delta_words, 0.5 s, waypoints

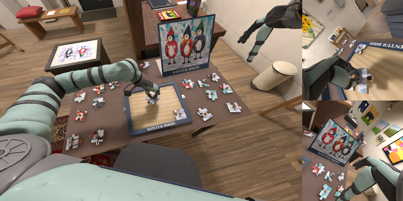R 300 214 310, 0 100 0, 18 0 98, 81, tips 13 -10 103, 18 89 104, 3 90 105. L -11 455 285, -1 100 0, -100 -1 2, 4, tips 13 -30 104, 21 -45 106, 6 -47 105. Camera 529, -4 87 50, 100 4 0

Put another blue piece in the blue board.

R right 0 L right 75 down 1 near 80 cw 31 close 3t501489496i499505498m499506497
